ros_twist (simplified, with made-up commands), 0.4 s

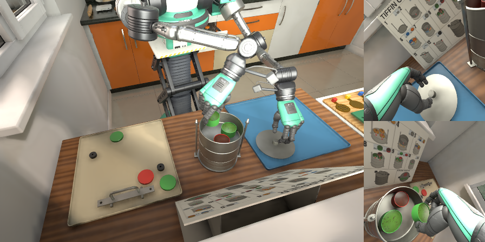R 593 -96 194, -17 -10 -98, 43 -90 1, 29, tips 15 15 124, 15 76 125, 6 43 69, -10 41 61, -22 40 55. L 660 158 60, 1 0 -100, -98 18 -1, 35, tips 15 -22 124, 23 -72 125, 7 -72 126, -10 -40 66, -21 -39 59. Base. Camera 987 -325 624, -68 22 -70, 35 94 -5

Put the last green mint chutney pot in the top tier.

right_twist: {linear: {x: -0.001, y: 0.001, z: -0.101}, angular: {x: 0.00, y: 0.00, z: 0.00}}
right_gripper: {position: 0.015}
right_thumb: {thumb_x: 0.000, thumb_y: 0.000, thumb_z: 0.000}
right_index: {index_x: 0.000, index_y: 0.000, index_z: 0.000}
right_middle: {middle_x: 0.000, middle_y: 0.000, middle_z: 0.000}
right_ring: {ring_x: 0.000, ring_y: 0.000, ring_z: 0.000}
right_little: {little_x: 0.000, little_y: 0.000, little_z: 0.000}
left_twist: {linear: {x: 0.000, y: 0.000, z: 0.000}, angular: {x: 0.00, y: 0.00, z: 0.00}}
left_gripper: {position: 0.035}
left_thumb: {thumb_x: 0.000, thumb_y: 0.000, thumb_z: 0.000}
left_index: {index_x: 0.000, index_y: 0.000, index_z: 0.000}
left_middle: {middle_x: 0.000, middle_y: 0.000, middle_z: 0.000}
left_ring: {ring_x: 0.000, ring_y: 0.000, ring_z: 0.000}
left_little: {little_x: 0.000, little_y: 0.000, little_z: 0.000}
cmd_vel: {linear: {x: 0.000, y: 0.000}, angular: {z: 0.000}}
